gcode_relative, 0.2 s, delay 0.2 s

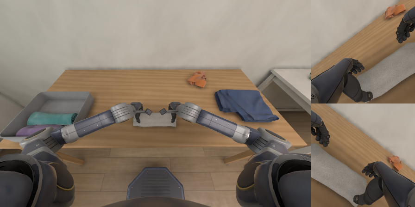R 450 -99 874, 1 9 -100, 100 5 2, 71, tips 15 4 125, 21 90 125, 4 90 125, -13 90 122, -27 92 108. L 449 96 874, 1 -9 -100, -100 5 -2, 71, tips 15 -4 124, 21 -90 125, 4 -90 125, -13 -90 122, -28 -90 109. Base. Head 0 52. Camera 109 0 1422, 62 0 -79, 0 -100 0

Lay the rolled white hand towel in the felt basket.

T1 G91 G1 X-0.1 Y0.1 Z-5.6 A0.0 B0.0 C0.0 S82.5
T1 M100 (thumb) -0.1 -8.0 -0.5
T1 M100 (index) 0.0 7.4 0.0
T1 M100 (middle) 0.0 7.4 0.0
T1 M100 (ring) 0.0 7.4 0.0
T1 M100 (little) -0.2 6.3 -2.7
T2 G91 G1 X-0.1 Y0.0 Z-5.6 A0.0 B0.0 C0.0 S79.9
T2 M100 (thumb) 0.0 5.5 0.0
T2 M100 (index) 0.0 -5.9 0.0
T2 M100 (middle) 0.0 -4.8 0.0
T2 M100 (ring) 0.0 -4.4 0.0
T2 M100 (little) 0.0 -4.3 -1.4
